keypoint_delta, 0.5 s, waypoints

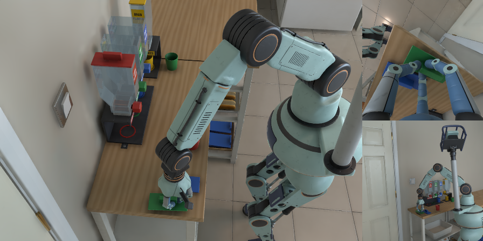R -28 1017 533, -1 100 0, -100 -1 4, 10, tips 0 -12 146, 13 7 146, -12 6 147. Base. Camera 1878, -1 76 64, 100 1 0

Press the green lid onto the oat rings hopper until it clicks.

R495400552489500501510500500t500515491i479489486m521489486 B500500500
